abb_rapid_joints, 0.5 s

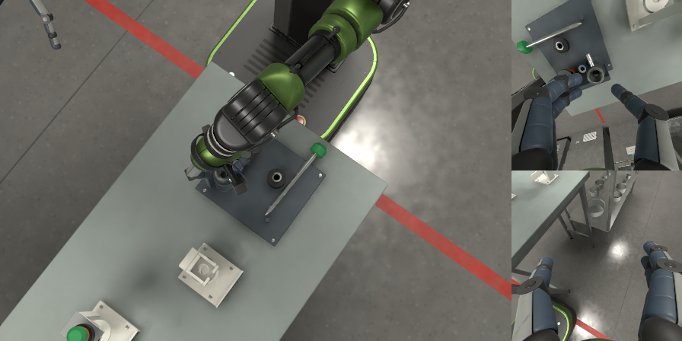R joints 37 8 79 58 -107 12, 547 -338 141, 70 36 -61, 47 -88 2, 126, tips 0 -75 146, 12 74 147, -12 74 147. L joints -5 1 109 15 -72 157, 527 159 190, 1 1 -100, 89 -46 1, 42, tips 0 30 146, 12 -29 147, -12 -29 147. Torso joints 812. Base. Camera 690 358 1309, -17 -12 -98, -59 81 0
T_ROB_R: MoveAbsJ [37.3,8.0,78.5,58.4,-107.2,11.5], vmax, fine, tool0;
T_ROB_R: g_MoveTo 126.1;
T_ROB_R: Set_thumb [0.0,-74.9,145.6];
T_ROB_R: Set_index [11.5,73.7,146.7];
T_ROB_R: Set_middle [-11.5,73.7,146.7];
T_ROB_L: MoveAbsJ [-4.5,1.3,109.1,15.0,-72.4,157.0], vmax, fine, tool0;
T_ROB_L: g_MoveTo 41.9;
T_ROB_L: Set_thumb [0.0,30.0,145.6];
T_ROB_L: Set_index [11.5,-29.0,147.1];
T_ROB_L: Set_middle [-11.5,-29.0,147.1];
Set_torso [811.9];
Set_base [0.0,0.0,0.0];

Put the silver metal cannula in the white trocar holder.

T_ROB_L: MoveAbsJ [-4.4,1.4,107.8,14.8,-71.9,158.3], vmax, fine, tool0;
T_ROB_L: g_MoveTo 42.0;
T_ROB_L: Set_thumb [0.0,30.2,145.6];
T_ROB_L: Set_index [11.5,-29.1,147.1];
T_ROB_L: Set_middle [-11.5,-29.1,147.1];
Set_base [0.1,-0.1,0.0];
